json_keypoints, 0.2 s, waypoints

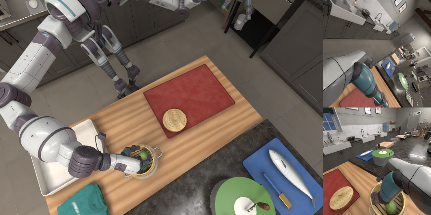R 777 -497 249, 2 58 -81, 100 1 3, 25, tips 22 26 153, 22 90 155, 9 54 93. L 751 321 430, 31 -90 -32, -87 -40 29, 119, tips 21 14 152, 30 -130 154, 6 -130 154. Base. Camera 897 -517 996, -23 31 -92, 81 59 0
{"right": {"points": [774.9, -567.4, 346.3, 754.8, -497.6, 248.2, 799.9, -497.2, 249.5], "thumb": [21.7, 26.4, 153.2], "index": [21.9, 89.8, 155.1], "middle": [8.5, 54.1, 92.7]}, "left": {"points": [714.1, 428.4, 468.0, 691.2, 292.8, 450.5, 811.6, 348.9, 409.8], "thumb": [21.4, 13.5, 151.9], "index": [29.9, -129.6, 153.6], "middle": [5.8, -130.1, 154.5]}, "base": [0.0, 0.0, 0.000]}

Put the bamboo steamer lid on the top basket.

{"right": {"points": [752.8, -485.1, 311.8, 752.7, -413.0, 213.3, 796.0, -425.3, 214.5], "thumb": [21.5, 25.0, 153.2], "index": [21.8, 89.5, 155.0], "middle": [8.5, 54.3, 92.9]}, "left": {"points": [715.1, 428.5, 467.4, 692.2, 292.9, 449.9, 812.6, 349.1, 409.1], "thumb": [21.3, 13.5, 151.9]}, "base": [0.1, 0.2, 0.000]}
